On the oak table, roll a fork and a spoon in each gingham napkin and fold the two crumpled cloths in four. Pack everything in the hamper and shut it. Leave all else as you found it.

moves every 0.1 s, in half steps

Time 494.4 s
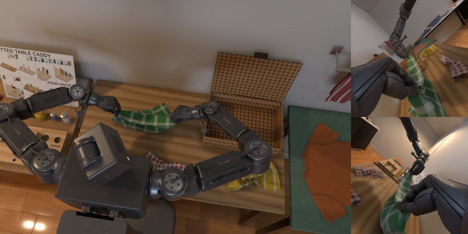C563 R505796392459591506410459513000t513532605i517542606m507541606r490538602l477540592e576738329 L437796402541591494410541514000t510468605i517460605m502459606r489462602l476460592e341747369

hold
R498496498500500502500
R498498498
hold
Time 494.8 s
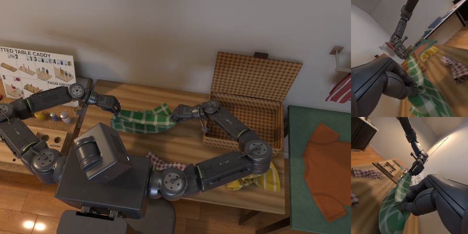C563 R505795393458591506410458513000t513532605i517542606m507541606r490538602l477540592e576738328 L437795402542591493410542514000t510468605i517460605m502459606r489462602l476460592e341747369

hold
hold
R500494498 L500494498
R500484498e498484504 L500484498e500486500
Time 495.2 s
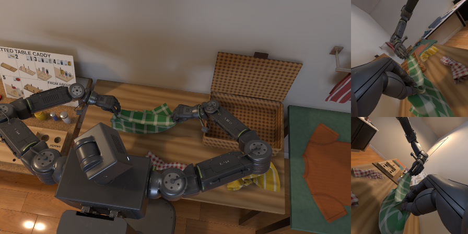C563 R505794393458591506410458513000t513532605i517542606m507541606r490538602l477540592e576738328 L437795402542591493410542514000t510468605i517460605m502459606r489462602l476460592e341747369

R500468498e498468504 L500468498e500470500
R500452496e498452504 L498452498e500452500
R500438496e500442502 L498438498e500442500
R500428496e500436500 L498428498e500436500
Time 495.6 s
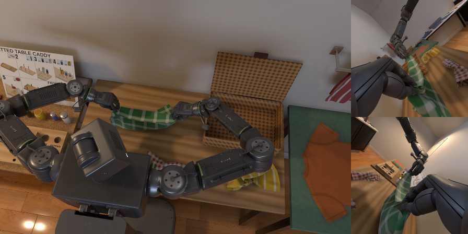C563 R505787393458591506410458513000t513532605i517542606m507541606r490538602l477540592e576731328 L437787402542591493410542514000t510468605i517460605m502459606r489462602l476460592e340740369

R500426498e500436502 L500428498e500436500
R498430498e500436502 L500430498e500436502
R498442498e498446504 L500442498e500444502
R498452498e498454504 L500452498e502454502
